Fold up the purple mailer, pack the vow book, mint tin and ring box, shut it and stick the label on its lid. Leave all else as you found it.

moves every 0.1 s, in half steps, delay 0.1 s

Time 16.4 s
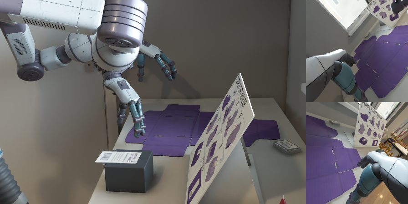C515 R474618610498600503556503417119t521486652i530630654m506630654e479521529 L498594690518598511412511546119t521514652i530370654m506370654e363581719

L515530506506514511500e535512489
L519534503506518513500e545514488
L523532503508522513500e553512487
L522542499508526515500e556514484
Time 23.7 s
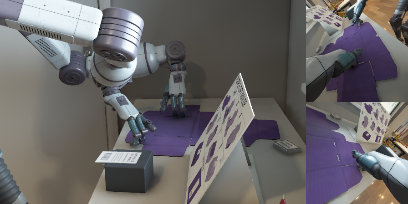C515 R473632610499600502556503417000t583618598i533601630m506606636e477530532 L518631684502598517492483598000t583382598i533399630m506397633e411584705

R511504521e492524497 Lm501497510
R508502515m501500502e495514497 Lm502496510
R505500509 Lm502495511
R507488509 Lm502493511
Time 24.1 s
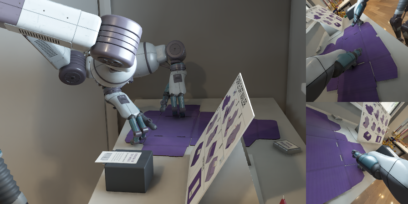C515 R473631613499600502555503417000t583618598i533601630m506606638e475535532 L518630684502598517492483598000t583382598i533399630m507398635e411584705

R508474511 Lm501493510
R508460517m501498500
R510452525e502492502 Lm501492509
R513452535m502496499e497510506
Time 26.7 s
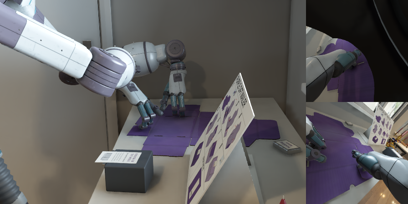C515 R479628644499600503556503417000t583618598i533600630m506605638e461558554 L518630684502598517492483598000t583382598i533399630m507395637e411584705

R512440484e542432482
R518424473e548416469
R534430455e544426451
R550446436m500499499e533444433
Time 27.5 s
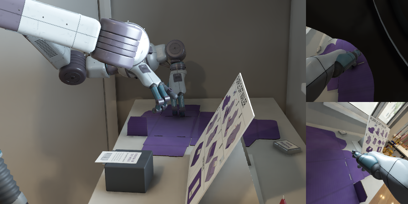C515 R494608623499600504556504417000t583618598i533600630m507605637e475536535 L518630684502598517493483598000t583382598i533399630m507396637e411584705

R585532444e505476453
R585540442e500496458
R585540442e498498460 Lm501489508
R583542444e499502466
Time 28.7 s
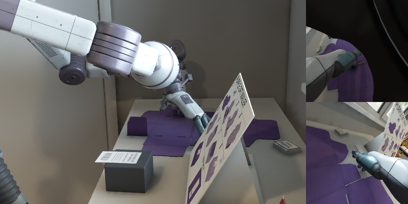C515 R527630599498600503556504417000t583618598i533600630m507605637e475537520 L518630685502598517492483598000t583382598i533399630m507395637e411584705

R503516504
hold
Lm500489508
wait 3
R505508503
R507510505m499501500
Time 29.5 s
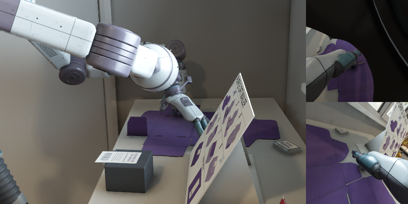C515 R527631599499600503556503417000t583618598i533600630m507605637e474538520 L518630685502598517493483598000t583382598i533399630m507395637e411584705

R509512505
Rm500501501
hold
Rm501501502
Lm500490508
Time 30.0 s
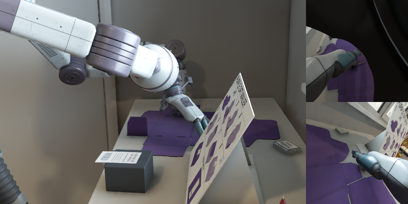C515 R527632599499600503556503417000t583618598i533600630m506604636e474538521 L518630685502598517492483598000t583382598i533399630m507395637e411584705

R505510509
R506510515m501502502
R507510521m501502503
R507512523
R507512519
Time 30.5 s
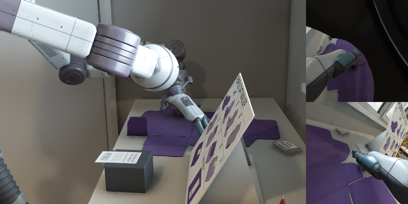C515 R528632601499600502556503417000t583618598i533600630m507606637e474538523 L518630684502598518492483598000t583382598i533399630m507396637e411584705

hold
R505502509m501499502
R505488509e505486495 Lm501489507
R508474513e508478497
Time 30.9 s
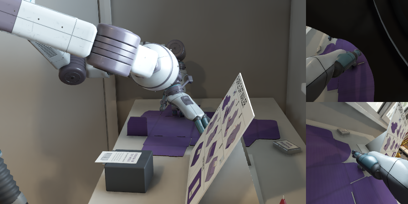C515 R528631603499600502555502417000t583618598i533600630m507608639e474539525 L518630684502598518492483598000t583382598i533399630m506396637e411584705

R511460519m501496499e508474501
R510456529e508476511
R512458539m501494498e507478523
R513466551m501493498e507482535
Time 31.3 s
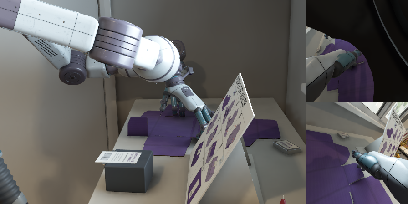C515 R528623605499600503555503417000t583618598i533600630m506609639e476534525 L518630685502598518492482598000t583382598i533399630m507396637e411584705

R514476559m501492498e502498544
R515488561m501494499e493520548
R513502563e487534552 Lm500488508
R517512560e483540555
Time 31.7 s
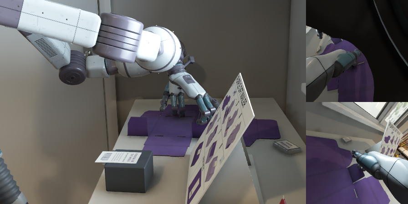C515 R530616615499600503555503417000t583618598i533600630m507603637e476533534 L518630685502598518492482598000t583382598i533399630m507395637e411584705

R516522556e482534557
R513532553m501500500
R513542551m501500501
R512550543i498503500
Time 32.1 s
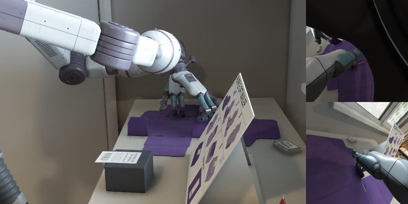C515 R533618627499600503556503417000t583618598i534598630m507604636e473539547 L518630685502598518492483598000t583382598i533399630m507395637e411584705

R510554531i498504500 Lm501489508
R509550519i498505499m502499504e479532525
R508546511i498506499m502499504e480536515
R507528507i499500500m500500502e487524508
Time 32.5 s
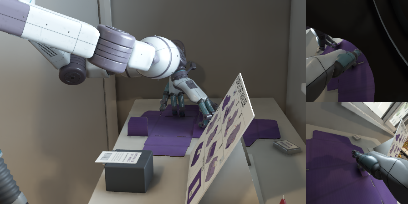C515 R534627634498600502556503417000t583618598i533601630m508603637e468544557 L518630685502598517492483598000t583382598i533399630m507395637e411584705

Ri500499500m500501501
Ri500498500
Rm500502502
hold
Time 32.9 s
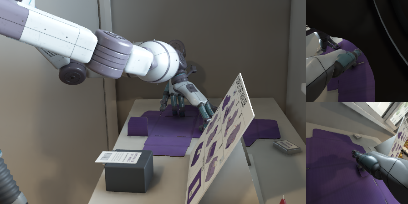C515 R534629634499600503556503417000t583618598i533601630m508604637e467547558 L518630685502598518492483598000t583382598i533399630m507396637e411584705

hold
R504496499m499502502 L497526505509500505500
R503476495 L498506502505500503500
R498446488m499502501 L500490500504502501500m500489506
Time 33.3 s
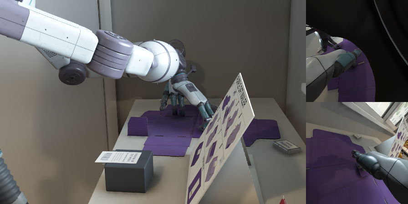C515 R534628634499600503556503417000t583618598i533601630m507605639e467547557 L518629685503599516492484598000t583382598i533399630m507394639e411584705

R487426482502496502500m500501500e523468448 L501476496506502501500
R469432478503480506500m500500499 L499474496506500501500m500492502
R455446482505464507500 L497476496504496501500m500504497
R448466489505454509500m500499499 L495486493500484502500m500508496
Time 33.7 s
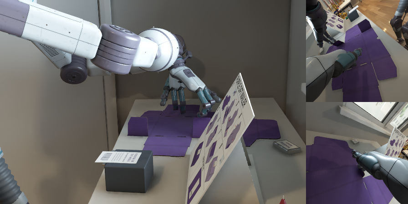C515 R530612631498600504564505423000t583618598i533601630m507606639e472541546 L519624684503598517492483598000t583382598i533399630m507383645e411583707

R451480495506450511500e511484424 L498490488498468502500m500508496
R453490498506448511500e509484432 L498488484499454504500m500506496
R455492496505448509500e505486435 L499484482499446504500e476528475
R458494492505450509500e501486437 L499482480498444502500
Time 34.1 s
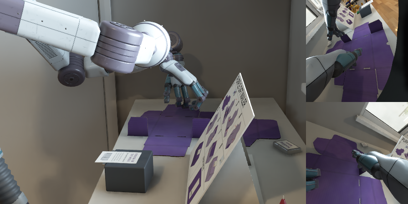C515 R520607629490599505587511452000t583618598i533601630m507605638e475537529 L518619682496599516466483593000t583382598i533399630m507393639e409585705

R464500489503450508500e500488441 L499486480498444502500m500501499
R470504488503448506500e498488444 L504490485498444502500
R474508487501448504500e496488444 L509492491498444500500
R478512487500448502500e497488448 L514496496500444500500
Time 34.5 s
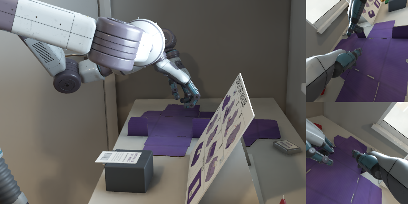C515 R512605627486599502598515487000t583618598i533601630m507605638e475534517 L519615678489599511431484570000t583382598i533399630m507395637e405591699

R478514485500450502500e495488448 L518500499500444500500
R479510483502450502500e495488448 L520502501500444500500
R480508485502448502500e493486450 L523500503502446500500
R479516483501448504500e494490456 L523504505502446500500
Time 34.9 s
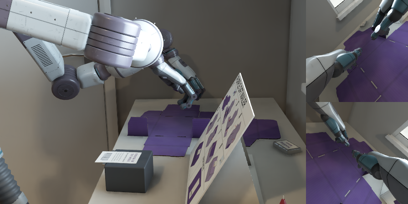C515 R508607624486599496596515525000t583618598i533601630m507605638e475530506 L523614678485599505408484535000t583382598i533399630m507395637e404596692

R484516484500450502500e492488461 L525502505502444500500
R486522486500450502500e493490465 L529508504502444498500
R490526485500450502500e494490471 L535510505503446494500
R496534482500450502500e495494477 L541522504505446491500
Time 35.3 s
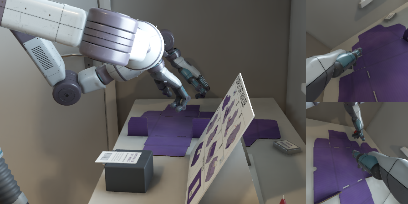C515 R504610620488599490579515559000t583618598i533601630m507605638e474527498 L529614679485599499401485494000t583382598i533399630m507395637e407600682

R500538484502450502500e497494480 L549524503507446491500
R502538486502452502500e498494488 L551526503507448489500
R504536485500460502500e499496494 L547526504507454489500
R503522492500472502500e500496498 L535518503505468491500
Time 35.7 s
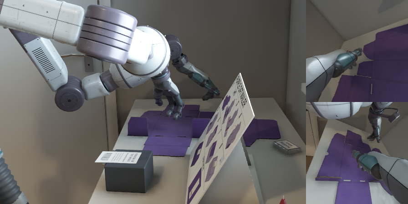C515 R504617617492599487553515583000t583618598i533601630m507605638e473525494 L539619680493600497411492455000t583382598i533399630m507395637e412603670

R501516496500484502500 L520512501503482495500
R500508498500492500500 L508508499504492497500
R500504498500498500500 L502504500
hold
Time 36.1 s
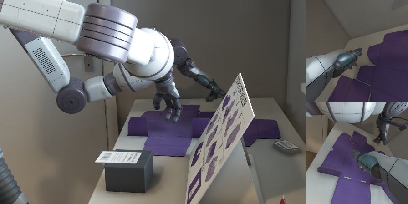C515 R505619615493599486543516589000t583618598i533601630m507605638e473525494 L544621680497600498417496444000t583382598i533399630m507395637e415603664

hold
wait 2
R498500500
R496498499 L498504502
R496498499
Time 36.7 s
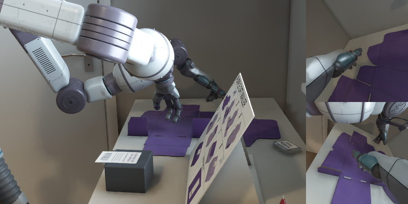C515 R505619615493599486544516589000t583618598i533601630m507605638e473525494 L544621680497600499417497444000t583382598i533399630m507395637e415603664

R498500498 L500502500
hold
hold
R500520500 L500514500
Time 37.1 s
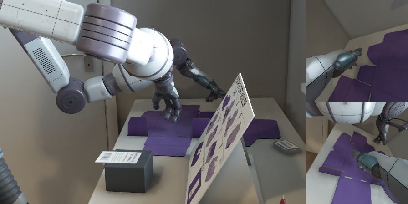C515 R504619615493599486544516589000t583618598i533601630m507605638e473524493 L543621680497600499417497445000t583382598i533399630m507395637e415603664

R502538500500498500500 L500528500500498500500
R502546498 L498536500
R502538498498498500500e499514510 L500532502
R497534496496500503500e502508514 L500526500
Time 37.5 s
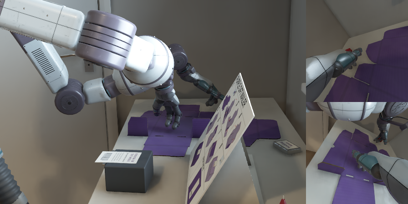C515 R504626615493599486543516589000t583618598i533601630m507605638e472528494 L543627680497600499417497444000t583382598i533399630m507395637e414604663

R498526498494500503500 L498518500
R496524499494500503500 L500512500
R493532495492500503500 L500514500
R491538493491500505500 L502514500
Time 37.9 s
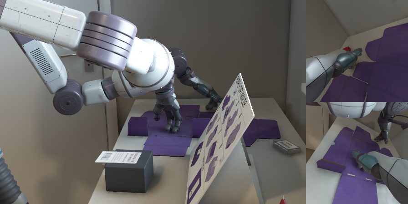C515 R504630615492598484543518589000t583618598i533600630m506603635e473529497 L543630681497600499417497444000t583382598i533399630m507395637e412604663

R491544491489500508500m501503504 L502514500
R490544489m501504506
hold
Rm501504507
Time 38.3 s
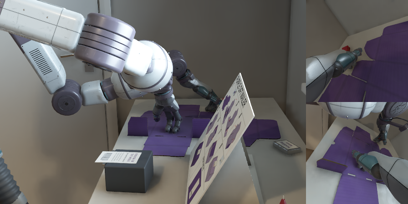C515 R504630615494599485543516589000t583618598i533600630m506603633e472530497 L543632680497600499417497444000t583382598i533399630m507395637e412605663

Rm502504508 L504504501498498502500
Rm502505509
Rm502505510 Lm499500502
Rm502506510 L504504499
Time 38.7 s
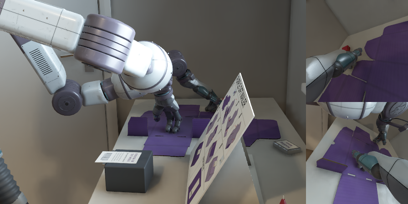C515 R504630615495599486544515589000t583618598i533600630m507603633e472531496 L543632680497600499418497443000t583382598i533399630m507395636e412605663

R491542491m502507511 L503504494
Rm502508511 L502504488
Rm502509511 L502506484m500501502
L502506484
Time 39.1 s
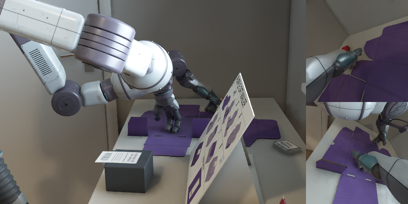C515 R505630616495599485544515589000t583618598i533600630m507601635e472531496 L542632679497600499418497443000t583382598i533399630m506394637e412605662

Rm502510510 L503504490
Rm502511509 L503502495
L503492495m501502501
Rm502512509 L503478494m502503500
